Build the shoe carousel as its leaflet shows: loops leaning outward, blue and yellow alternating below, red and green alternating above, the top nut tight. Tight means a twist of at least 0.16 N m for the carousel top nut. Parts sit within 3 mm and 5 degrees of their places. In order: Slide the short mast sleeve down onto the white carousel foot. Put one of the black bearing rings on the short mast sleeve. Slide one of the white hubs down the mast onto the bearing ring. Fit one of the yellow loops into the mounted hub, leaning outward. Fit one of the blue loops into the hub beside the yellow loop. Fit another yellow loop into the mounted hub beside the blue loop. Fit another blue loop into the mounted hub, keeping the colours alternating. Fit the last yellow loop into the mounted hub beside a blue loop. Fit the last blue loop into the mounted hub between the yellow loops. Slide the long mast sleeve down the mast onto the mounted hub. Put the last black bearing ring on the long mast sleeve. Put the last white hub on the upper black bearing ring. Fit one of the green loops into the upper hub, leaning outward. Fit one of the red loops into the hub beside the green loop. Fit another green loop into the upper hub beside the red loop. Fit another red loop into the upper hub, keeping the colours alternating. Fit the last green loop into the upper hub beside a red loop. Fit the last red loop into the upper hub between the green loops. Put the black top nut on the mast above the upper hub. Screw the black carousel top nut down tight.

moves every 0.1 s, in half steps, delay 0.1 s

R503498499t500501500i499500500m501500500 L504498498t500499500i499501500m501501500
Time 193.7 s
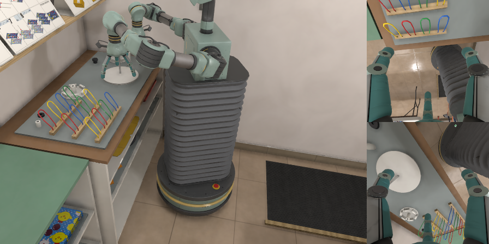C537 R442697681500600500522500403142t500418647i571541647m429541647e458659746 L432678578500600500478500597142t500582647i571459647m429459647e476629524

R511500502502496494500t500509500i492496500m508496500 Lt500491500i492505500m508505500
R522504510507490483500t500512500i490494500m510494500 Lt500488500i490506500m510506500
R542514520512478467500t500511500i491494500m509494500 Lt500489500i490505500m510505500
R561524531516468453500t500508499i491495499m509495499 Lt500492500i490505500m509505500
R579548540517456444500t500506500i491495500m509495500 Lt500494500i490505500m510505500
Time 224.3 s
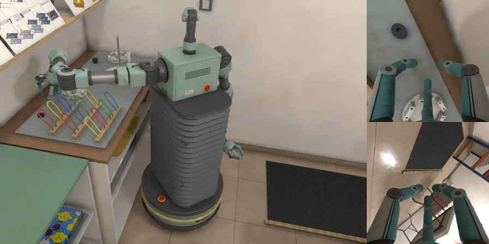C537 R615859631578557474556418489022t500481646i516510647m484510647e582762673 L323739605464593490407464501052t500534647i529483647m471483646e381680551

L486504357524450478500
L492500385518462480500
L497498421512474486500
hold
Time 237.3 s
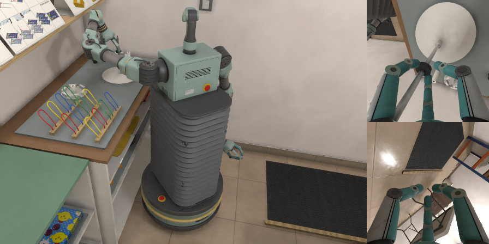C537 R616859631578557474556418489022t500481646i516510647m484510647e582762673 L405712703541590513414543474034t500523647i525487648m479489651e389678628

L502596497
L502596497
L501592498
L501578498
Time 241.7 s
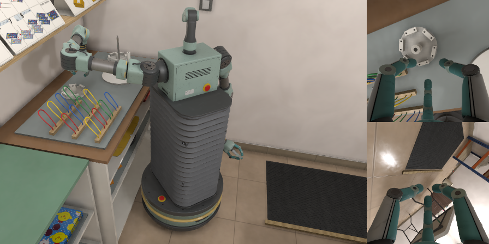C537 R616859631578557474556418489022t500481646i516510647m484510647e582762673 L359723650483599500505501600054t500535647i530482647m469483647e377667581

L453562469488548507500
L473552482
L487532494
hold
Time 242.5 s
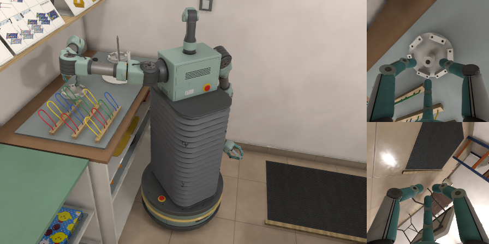C537 R615859631578557474556418489022t500481646i516510647m484510647e582762673 L351734645479598499532507594054t500535647i530482647m469483647e377672576

hold
hold
hold
L503496502
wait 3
L503496499
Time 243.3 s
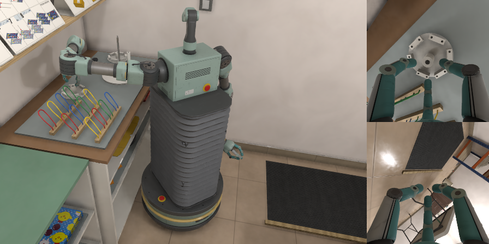C537 R616859631578557474556418489022t500481646i516510647m484510647e582762673 L351734645479598500532507594054t500535647i530482647m469483647e377672577

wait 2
L498516499t500498500i498501500m502501500
L496536499t500493498i491505497m508505497
L491550499t500498499i498502499m502501499
L491548499t500493498i491505497m509505497
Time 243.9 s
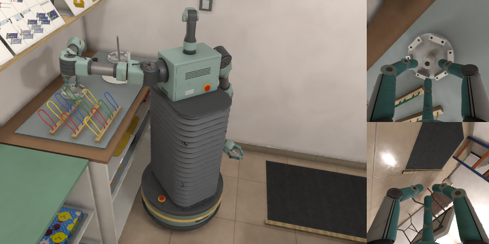C537 R616859631578557474556418489022t500481646i516510647m484510647e582762673 L350738645479598499532507594044t500531646i525485645m474485645e376674577

L496534499t500500501i502499501m499499501
L498518499t500497500i495503500m504502500
Lt500502501i504498502m497498502
hold
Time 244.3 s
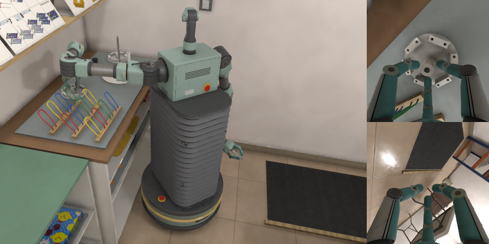C537 R615859631578557474556418489022t500481646i516510647m484510647e582762673 L349742645479598499532507594039t500529646i523487645m476486645e376675577

Lt500502501
hold
Lt500497500i496502500m503502500
Lt500495500m504502500
L503498499t500495500i496502500m504502500
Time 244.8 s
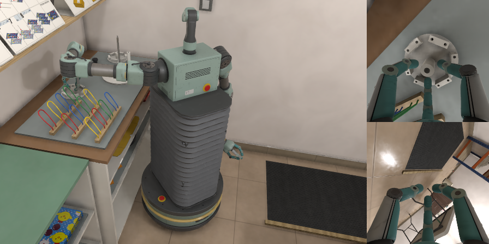C537 R615859631578557474556418489022t500481646i516510647m484510647e582762673 L349743645479598500532507594044t500530647i526485647m474485646e376676577

Lt500495500i496502500m504502500
L500500500t500495500i496502500m504502500
L500500500t500495500i496503500m504502500
Lt500495500i496503500m504502500
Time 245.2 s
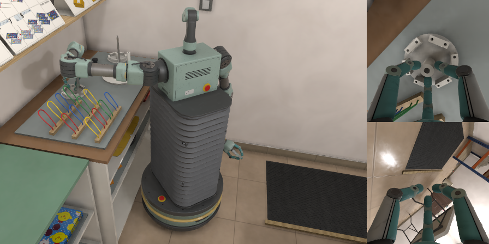C537 R615859631578557474556418489022t500481646i516510647m484510647e582762673 L349743645479598500532507594030t500523647i520488647m480488646e376676578

L503500499t500495500i496503500m504502500
L503502499t500501500i500500499m504503500
Lt500495497i492504496m506504497
L503500499t500489495i485509492m513508493
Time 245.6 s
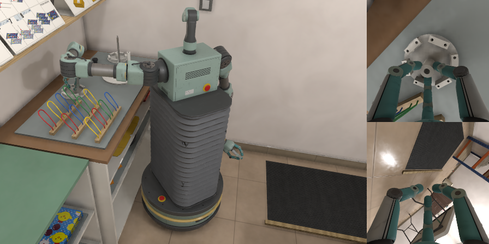C537 R616859631578557474556418489022t500481646i516510647m484510647e582762673 L349743645479598500532507594026t500520647i519489647m483490647e376676578

L506484502500502500500t500484493i479512489m518510490
L513462506500506500500
L531434518499514497500m517509490
L551412531499520497500i481512489
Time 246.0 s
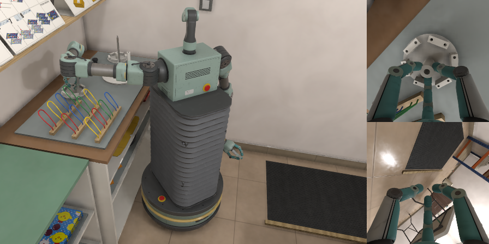C537 R615859631578557474556418489022t500481646i516510647m484510647e582762673 L350740646480598500534507594023t500519646i518489646m483491646e376674578

L572392543499528497500
L586382551499532497500
L594376554497536498500
L599376557497538498500
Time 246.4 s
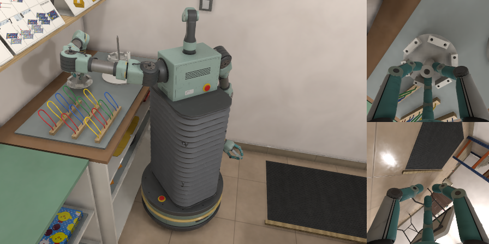C537 R615859631578557474556418489022t500481646i516510647m484510647e582762673 L360726652481598502547507588023t500519646i518490646m484491646e377669580

L600376558497538498500
L600376558499538497500
L600374558499538497500
L601374557499536497500
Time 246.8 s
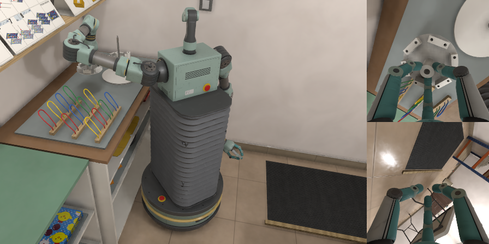C537 R616859631578557474556418489022t500481646i516510647m484510647e582762673 L377705663483598505565507575023t500519646i518490646m484491646e380656590

L600374556499536497500
L600374556501536498500
L599376557501536498500
L598378559501536498500
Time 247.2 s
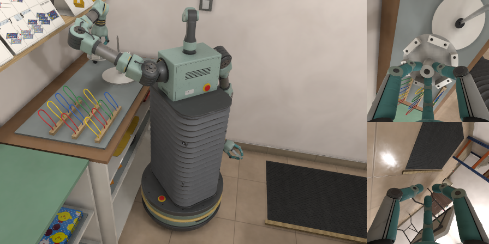C537 R616859631578557474556418489022t500481646i516510647m484510647e582762673 L392687672486599508579506561023t500519646i518490646m484491646e386643600

L591390557501534498500
L580404553501530498500m518508490
L562434541500522500500i482513489
L542460527500514500500
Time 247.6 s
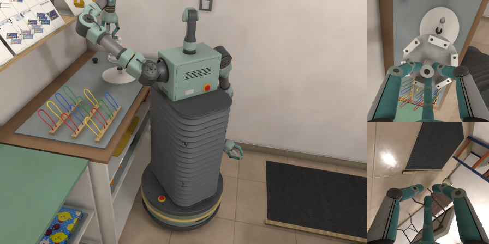C537 R616859631578557474556418489022t500481646i516510647m484510647e582762673 L403673679488599510587506549023t500519646i518490646m484490646e393635607

L523480515500508500500
hold
hold
Li481511490m517508491
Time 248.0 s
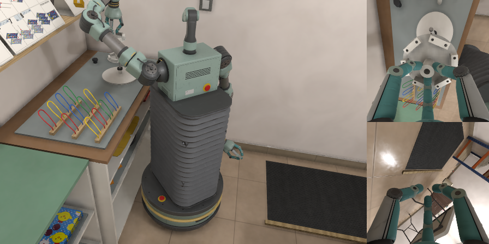C537 R616859631578557474556418489022t500481646i516510647m484510647e582762673 L407670682489599511589506544023t500519646i518490646m484490646e397632611

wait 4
L501498496
hold
L501498496
L499498497
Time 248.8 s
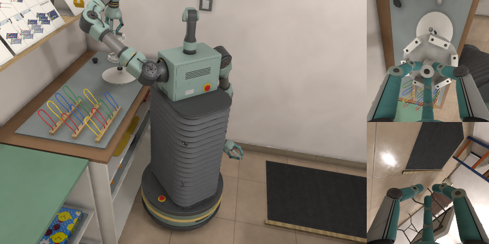C537 R616859631578557474556418489022t500481646i516510647m484510647e582762673 L407670682489599511589506544023t500519646i518490646m484490646e397632611

hold
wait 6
L504498519502500501500
L506498545
L509500578504500501500
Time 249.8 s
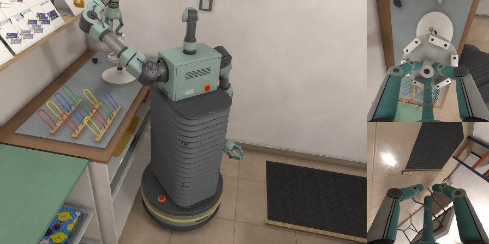C537 R616859631578557474556418489022t500481646i516510647m484510647e582762673 L407670683488599511589506544023t500519646i518490646m484490646e398632613

L510500598504500501500
L510502598504500501500
L509504585
L506512557503500502500
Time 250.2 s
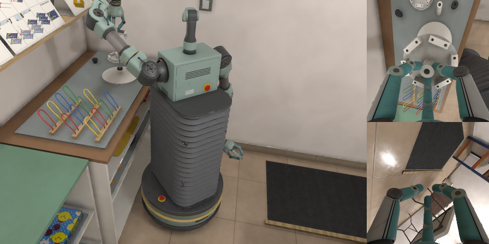C537 R616859631578557474556418489022t500481646i516510647m484510647e582762673 L408670696488599512589505545023t500519646i518490646m484490646e402632622

L504518531
L501524513
L501524503
L499526497
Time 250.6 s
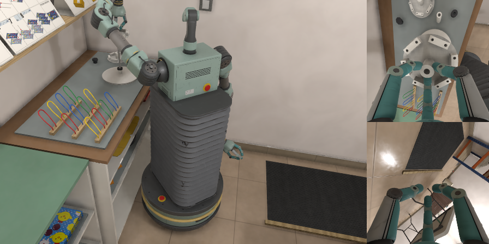C537 R616859631578557474556418489022t500481646i516510647m484510647e582762673 L409674704488598513589505545023t500519646i518490646m484490646e405634629

L499522497
L499516497
hold
hold
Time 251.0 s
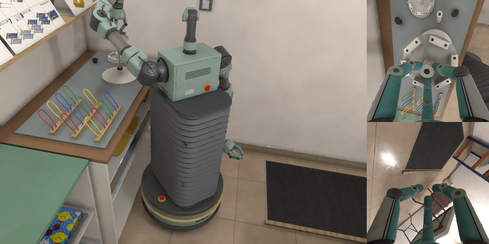C537 R616859631578557474556418489022t500481646i516510647m484510647e582762673 L409677704488598514589505544023t500519646i518490646m484490646e404636628

hold
hold
L502514497
L501530498498500503500
L503546499491498511500t501486493m516509491
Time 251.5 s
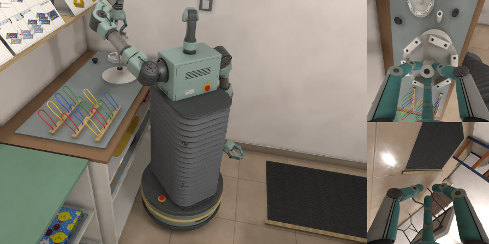C537 R616859631578557474556418489022t500481646i516510647m484510647e582762673 L409679704488598514589505545023t500519646i518490646m484490646e403637628

L503550502480498520500
L507554504470496528500
L508556505465496535500
L507560504462494540500e570510579
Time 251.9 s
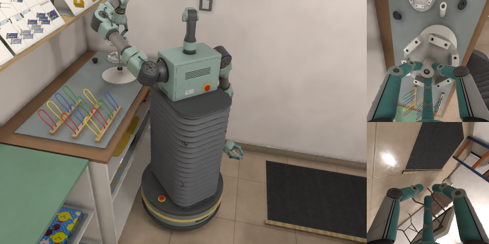C537 R616859631578557474556418489022t500481646i516510647m484510647e582762673 L409686704480598506588516544023t500519646i518490646m484491646e406638633

L507564504462496540500
L505564503463496538500
L503564502468496531500t501489495i482516488m518508490
L502574501477498523500t501490496
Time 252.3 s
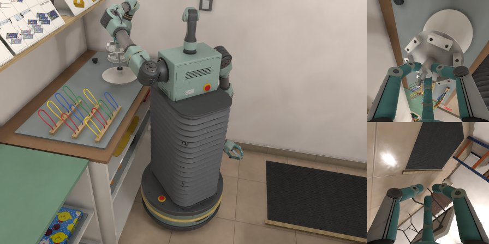C537 R616859631578557474556418489022t500481646i516510647m484510647e582762673 L410696704459590484580544540023t500516644i518486647m483490647e419640646

L498584499
L497596498t501492498m519508490
L497602498498500503500
L497604498
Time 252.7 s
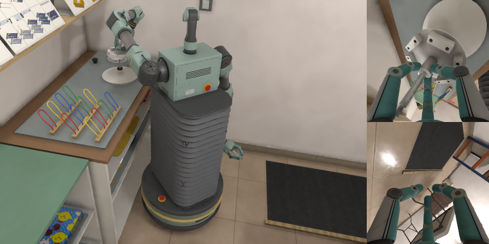C537 R616859631578557474556418489022t500481646i516510647m484510647e582762673 L410706705453585478577552538023t500515643i518486647m483490647e420645650

L497600498t501492498m520507489
L495586497499500502500
L495568497
L495550497t501493498i481518487
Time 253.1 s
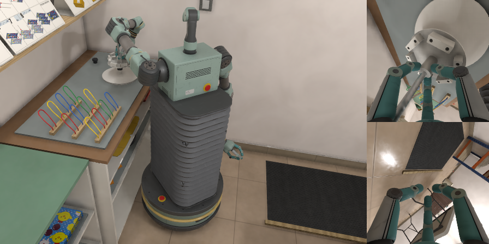C537 R616859631578557474556418489022t500481646i516510647m484510647e582762673 L410722705453585477576552538023t500515643i518486647m483489647e418655653

L495536497
L495522497t501494499m521507489
hold
L495506497
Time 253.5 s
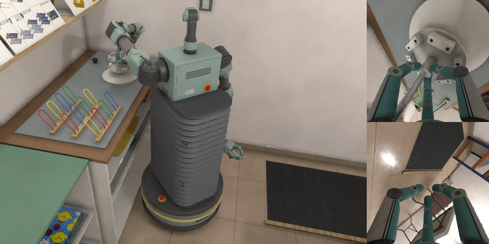C537 R616859631578557474556418489022t500481646i516510647m484510647e582762673 L410728705453585477576552538023t500515644i518486647m483489647e417659653

hold
Lt501494499m521506489
hold
Lt501496499i484513491m516506492
Lt500499500i494505498m506502498
Lt500501500i501500500m499500500
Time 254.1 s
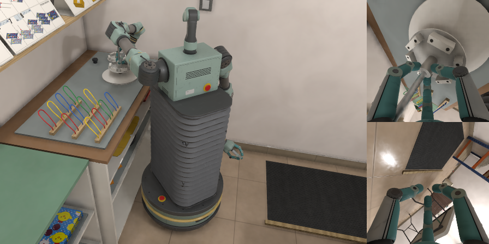C537 R616859631578557474556418489022t500481646i516510647m484510647e582762673 L410728705453585477576552538023t500515644i519486647m483488647e417659653

L495504497t500503501i502500500m498499500
Lt500504500i503499499m498499499
Lt500505500i503499499m497498499
Lt500512502i506498499m492496499
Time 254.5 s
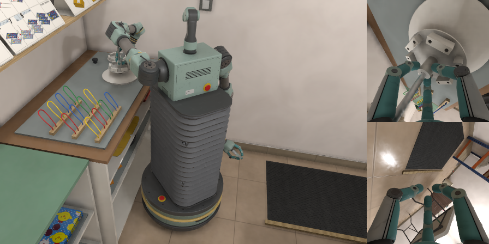C537 R616859631578557474556418489022t500481646i516510647m484510647e582762673 L410729705452585477576553537028t500517644i521485648m480487647e417659654

Lt500515503i505499500
Lt500510502m495498500
Lt500503501i502501500m498500500
L501492498
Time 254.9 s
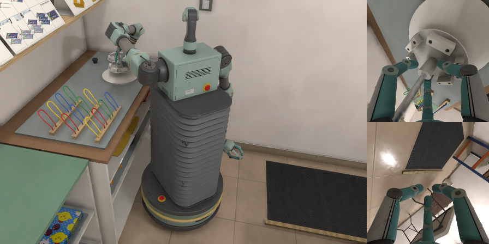C537 R616859631578557474556418489022t500481646i516510647m484510647e582762673 L409729705452585477576553537046t500532646i526484647m473484646e417660654

L511476502
L522456507
L535436513e533472512
L542424516
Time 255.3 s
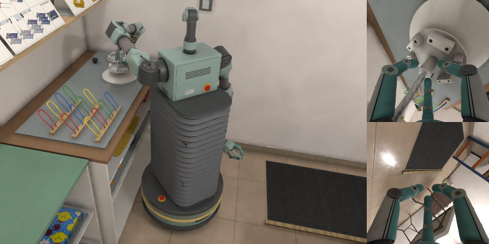C537 R616859631578557474556418489022t500481646i516510647m484510647e582762673 L411727705452585477576553538046t500531646i527484647m473484646e418658654

L551432507
L557448490
L563470458
L565486430
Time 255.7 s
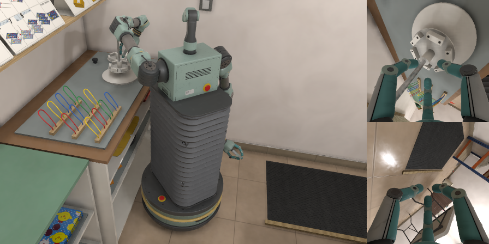C537 R616859631578557474556418489022t500481646i516510647m484510647e582762674 L419716706452585477576553537046t500531646i527484647m473484646e423651655

L555496419
L540500424
L522500448
L511498469
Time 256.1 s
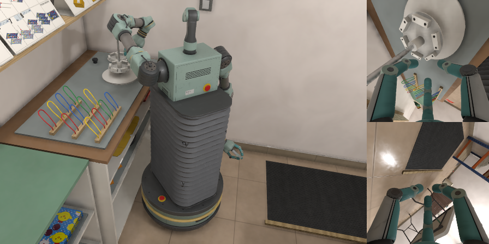C537 R616859631578557474556418489022t500481646i516510647m484510647e582762674 L427716697452585477576553537046t500531646i527484647m473484646e420648651

hold
L500498493
hold
hold
hold
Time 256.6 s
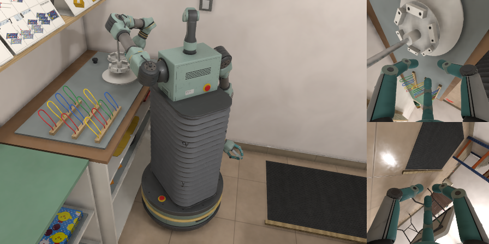C537 R616859631578557474556418489022t500481646i516510647m484510647e582762674 L428716693452585477576553537046t500531646i527484647m473484646e419647650

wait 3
R500494500 L498494496
R500484500e501486498 L498484496e496494502
R500468500e501468498 L498468496e496476502
R499450497e500452500 L499450497e499458502
